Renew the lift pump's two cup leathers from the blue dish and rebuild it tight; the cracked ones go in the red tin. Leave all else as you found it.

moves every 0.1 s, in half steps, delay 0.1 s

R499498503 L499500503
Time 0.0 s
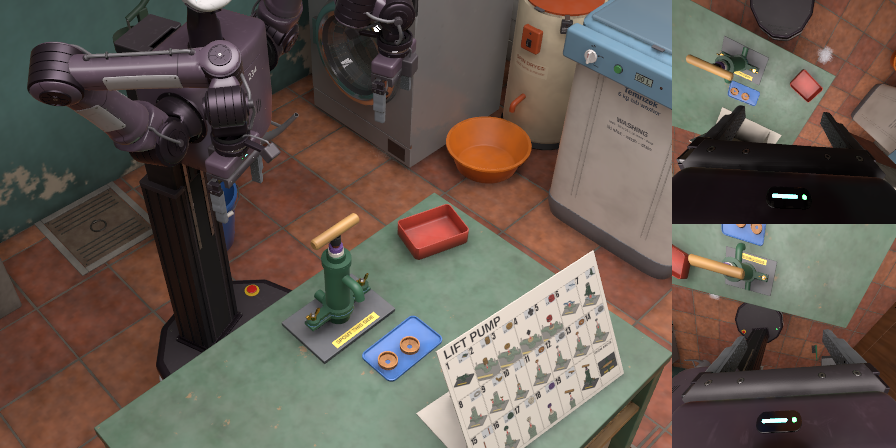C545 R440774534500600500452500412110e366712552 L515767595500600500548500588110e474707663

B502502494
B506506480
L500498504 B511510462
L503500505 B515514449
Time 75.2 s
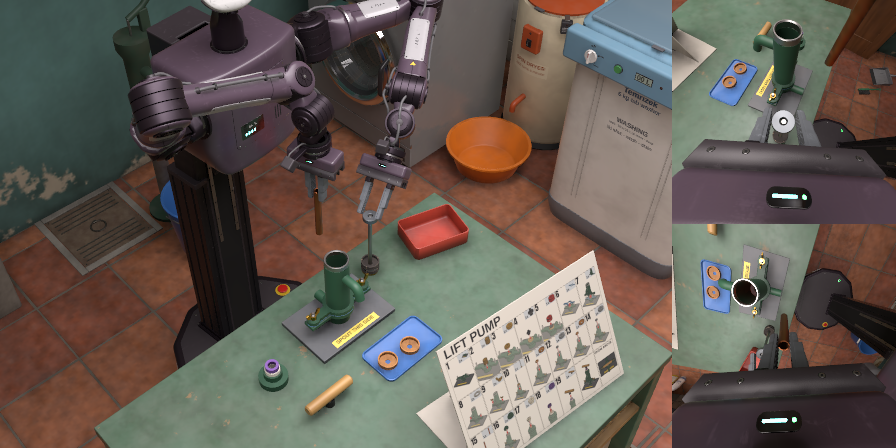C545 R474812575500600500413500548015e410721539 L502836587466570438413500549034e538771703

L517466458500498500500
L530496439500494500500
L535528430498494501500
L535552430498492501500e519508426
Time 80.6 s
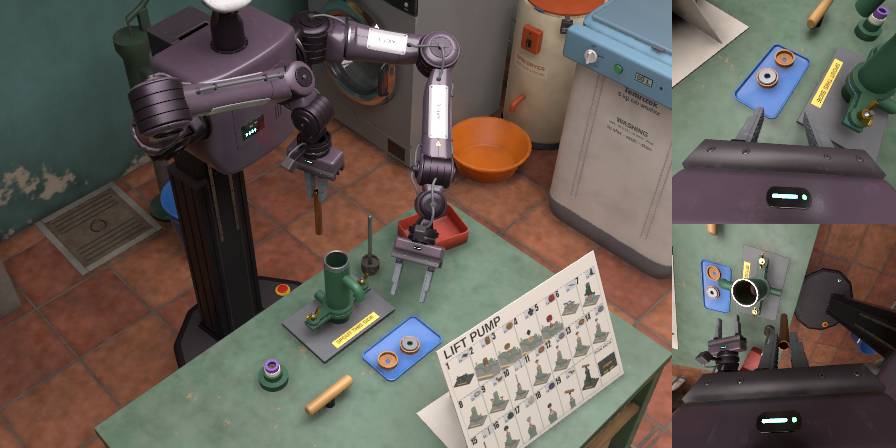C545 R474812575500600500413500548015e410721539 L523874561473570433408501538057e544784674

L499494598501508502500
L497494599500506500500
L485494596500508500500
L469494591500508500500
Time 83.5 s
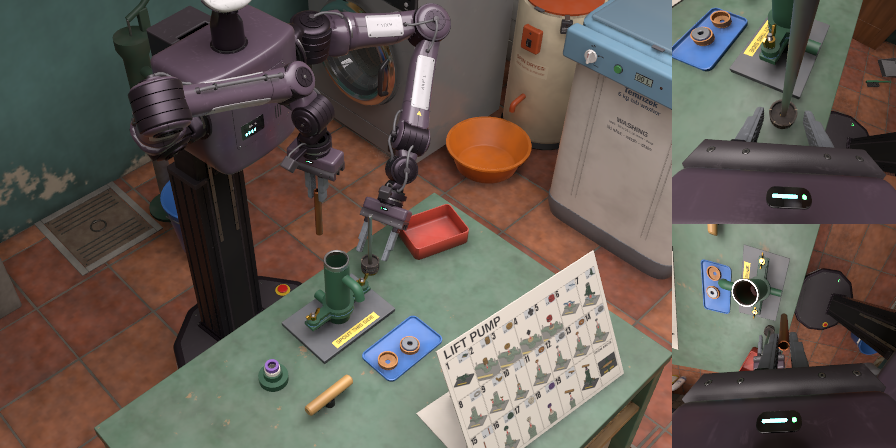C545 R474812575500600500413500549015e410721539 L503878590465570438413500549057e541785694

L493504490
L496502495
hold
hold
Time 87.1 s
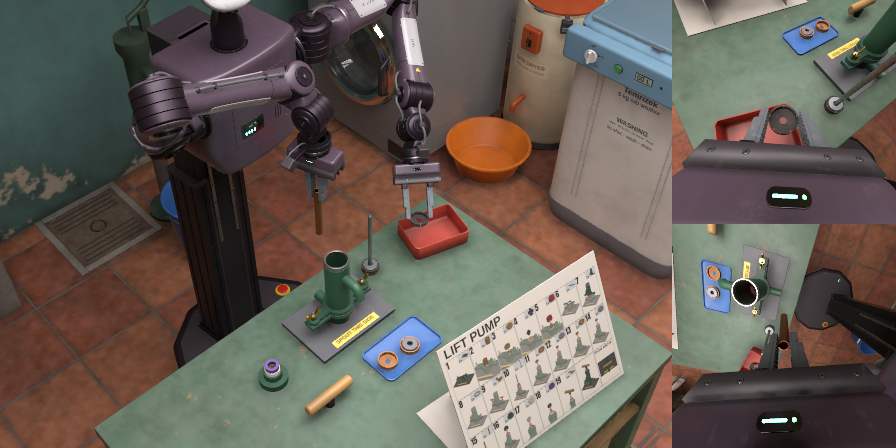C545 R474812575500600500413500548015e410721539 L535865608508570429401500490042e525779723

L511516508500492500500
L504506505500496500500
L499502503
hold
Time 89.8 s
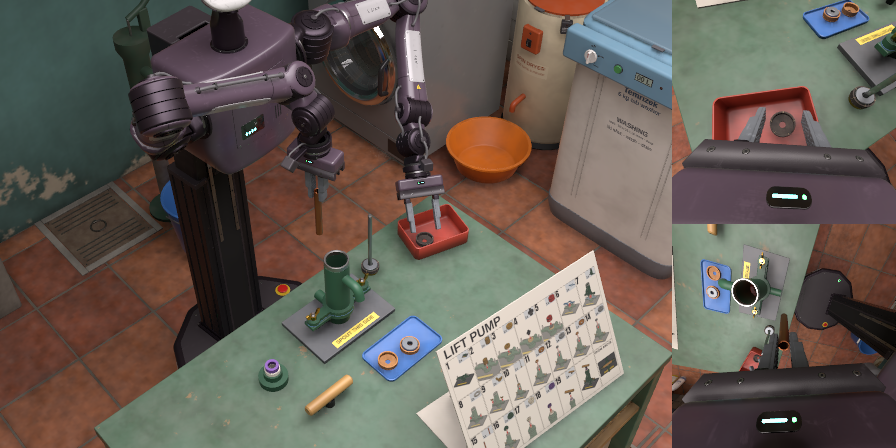C545 R474812575500600500413500548015e410721539 L537873610512570429401500484051e526780722

L475478490500516500500
L461492484500526500500
L447498479500532500500
L439500476500534500500
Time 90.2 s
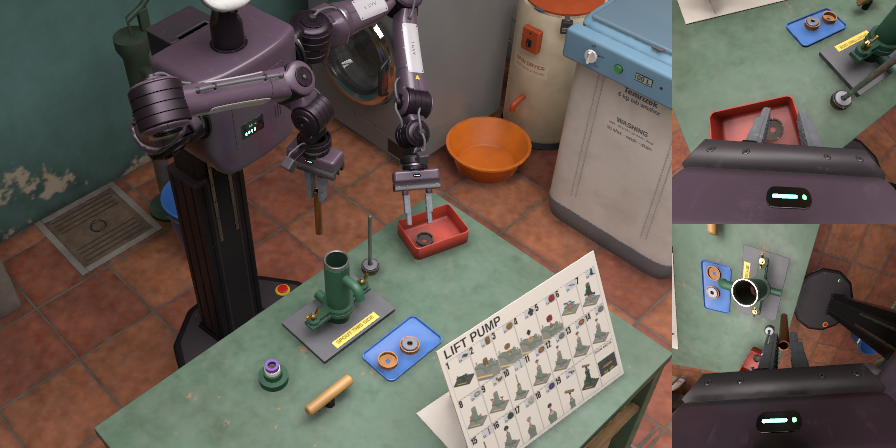C545 R474812575500600500413500548015e410721539 L531868607501570429400500498038e527780720

L438502477500536500500
L441506480500536500500
L444510481500536500500
L446516482500534500500
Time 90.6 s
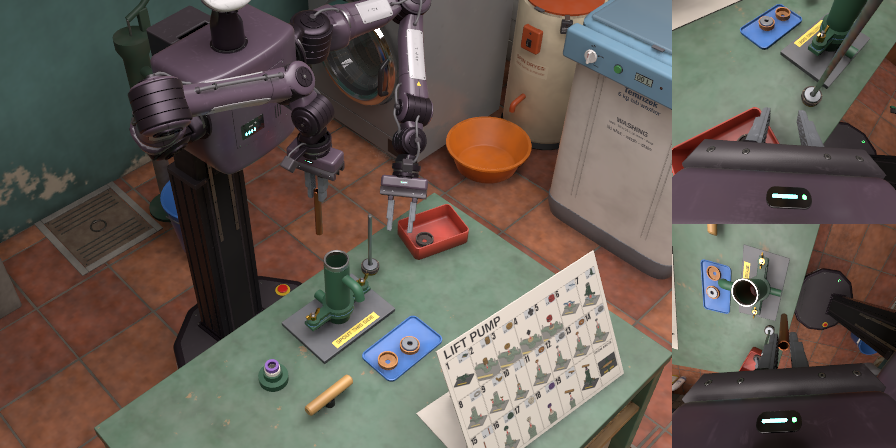C545 R474812575500600500413500548015e410721539 L518870602482570431403500525038e532781714

L452520483500532500500
L463518489500524500500
L475512494500516500500
L485506496500510500500
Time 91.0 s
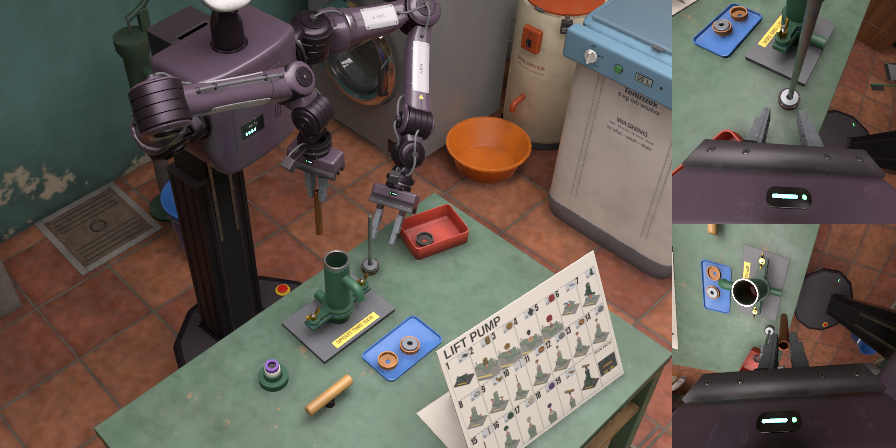C545 R474812575500600500413500548015e410721539 L509874599468570436411500545038e536784706

L492504497
L496502500500502500500
hold
hold
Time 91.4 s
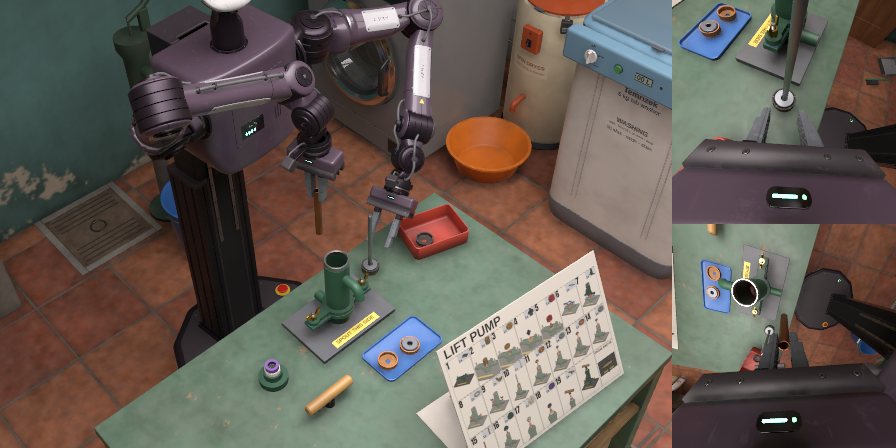C545 R474812575500600500413500548015e410721539 L508875599465570438413500549038e536784705

hold
hold
L488502479
L476508460
L473514453
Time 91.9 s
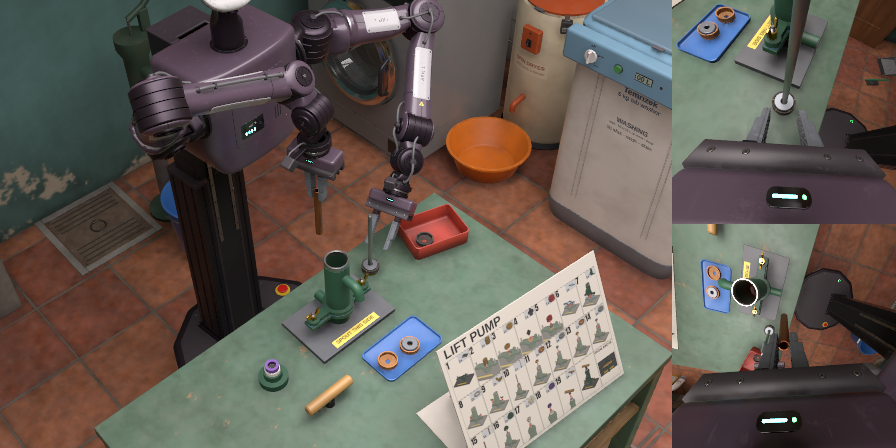C545 R474812575500600500413500548015e410721539 L505876594465570438413500549038e538786700

L474516457
L482516473
L490516489
L497512499
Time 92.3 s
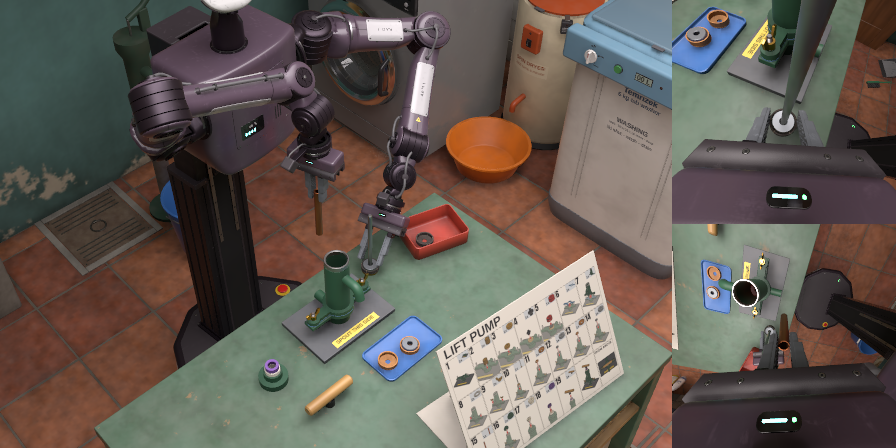C545 R474812575500600500413500548015e410721539 L502880588465570438413500549038e540789693

L498508501
L498504501
hold
hold
L498500501500500500482
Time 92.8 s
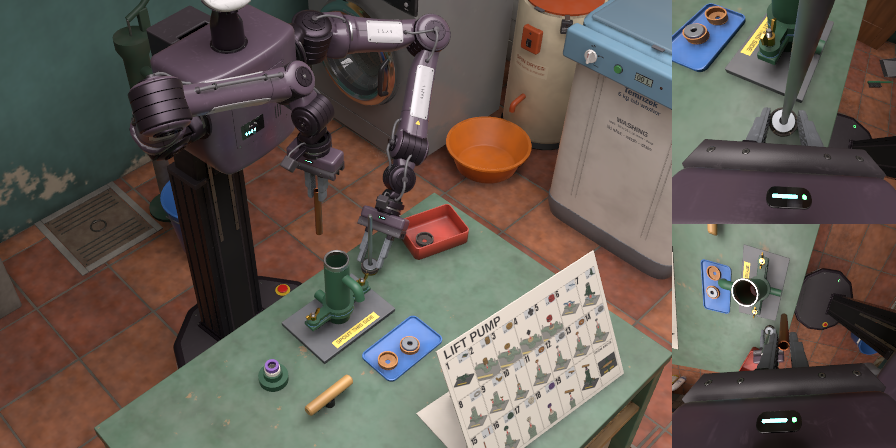C545 R474812575500600500413500548015e410721539 L502881588465570437413500549038e540790693

hold
hold
hold
hold
hold
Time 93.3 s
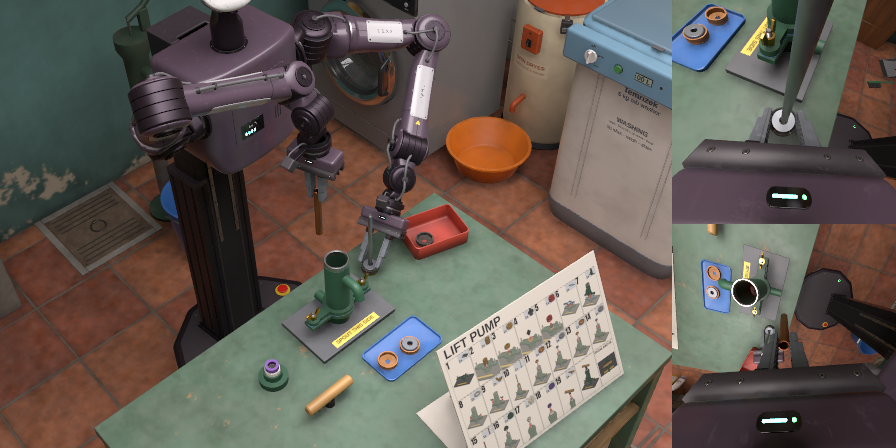C545 R474812575500600500413500548015e410721539 L502881588465570437413500549034e540790693

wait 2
L497474499e503486501
L497444499e502472513
L497416499e499462525
L497398499
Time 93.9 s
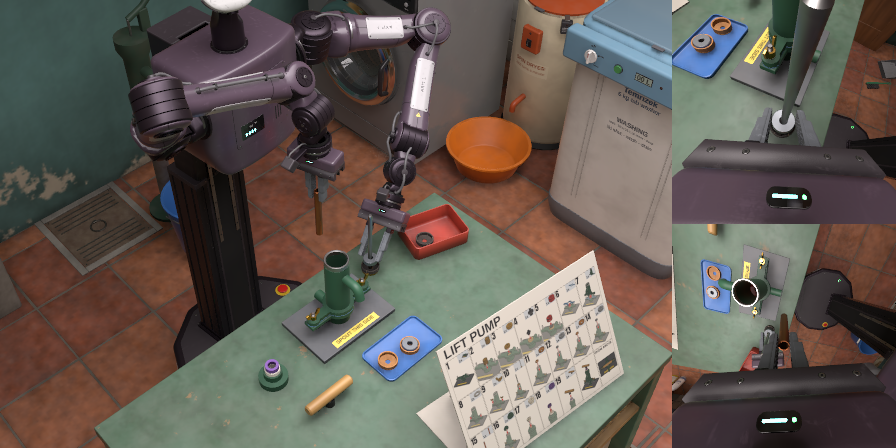C545 R474812575500600500413500548015e410721539 L502870588465570437413500548034e540785696

L497392499
L497390499
L497390499
L496392497
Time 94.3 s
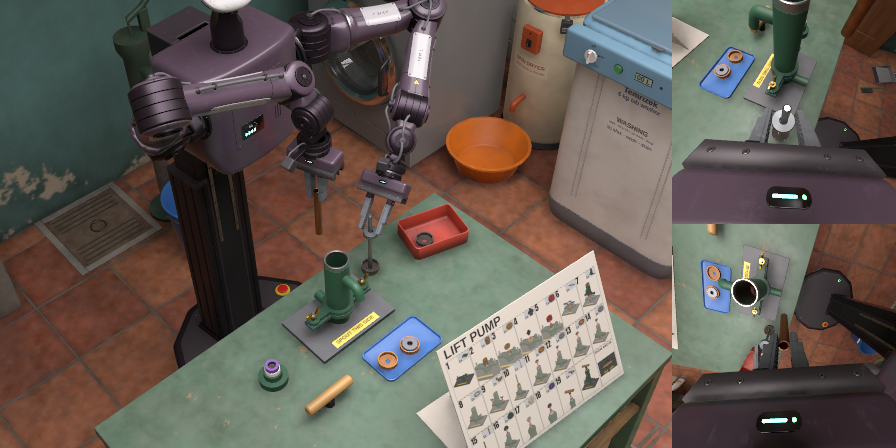C545 R474812575500600500413500548015e410721539 L502846588465570437412500548034e538777703

L497408490
L501428479
L508460452e522480454
L515492426e529484423
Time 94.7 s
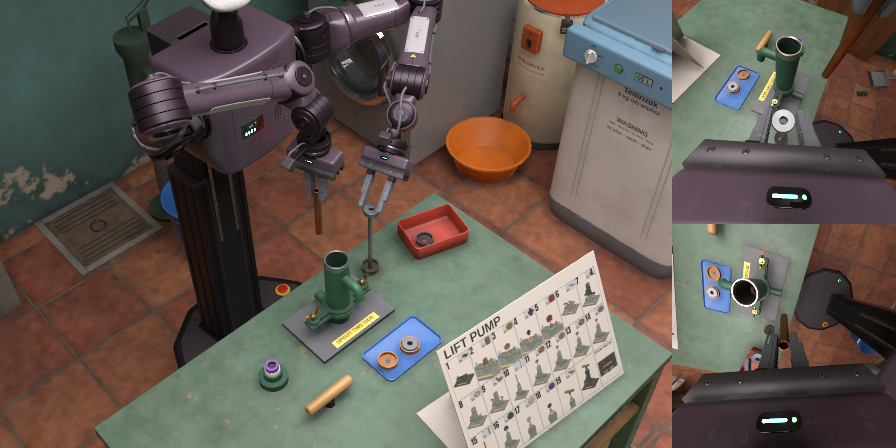C545 R474811575500600500413500548015e411721539 L503831583465570437413500549034e539772700

L518526413
L517548412
L515562417
L516570423499500498500
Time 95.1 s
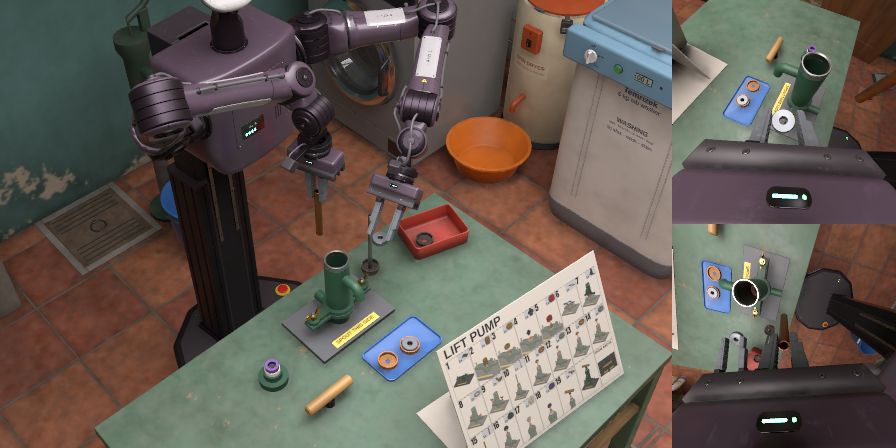C545 R474812575500600500413500548015e410721539 L508841563464570438413499549034e544774679

L516574428
L516574428497502499500
L516576428
L516576428
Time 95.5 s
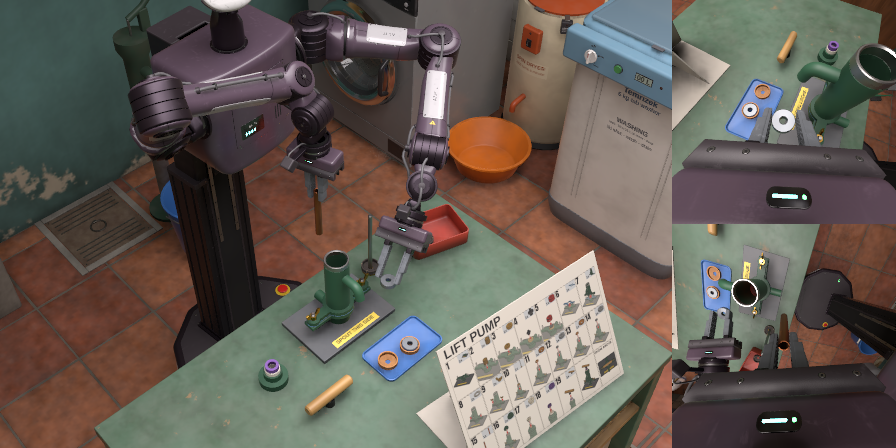C545 R474812575500600500413500548015e410721539 L512857547463570438414499550034e543783661

L515572430
L514566438499500498500
L510550453
L507532470
